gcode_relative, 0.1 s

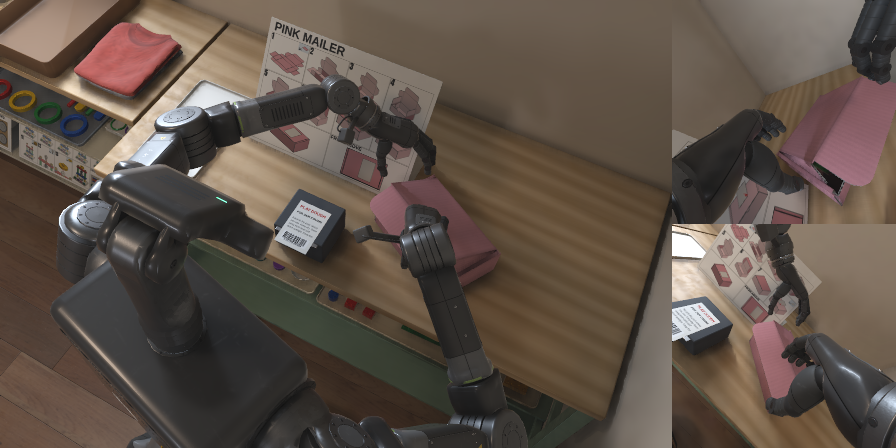R 451 -33 939, 4 8 -100, 86 51 8, 67, tips 15 6 124, 21 88 125, 4 88 125, -12 89 122, -27 90 109. L 611 96 898, 0 -30 -95, -60 76 -24, 77, tips 15 -1 125, 21 -93 126, 4 -93 125, -12 -93 122, -27 -95 107. Base. Camera -82 -318 1924, 40 35 -84, 67 -74 1

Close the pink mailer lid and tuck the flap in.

T1 G91 G1 X0.0 Y0.4 Z0.2 A0.0 B0.0 C0.0 S67.5
T2 G91 G1 X3.7 Y-1.0 Z-2.7 A1.7 B0.1 C0.2 S82.2
T2 M100 (thumb) -0.1 3.6 0.0
T2 M100 (index) 0.0 -3.5 0.0
T2 M100 (middle) 0.1 -4.0 0.0
T2 M100 (ring) 0.0 -4.0 0.0
T2 M100 (little) -0.4 -2.8 -1.6
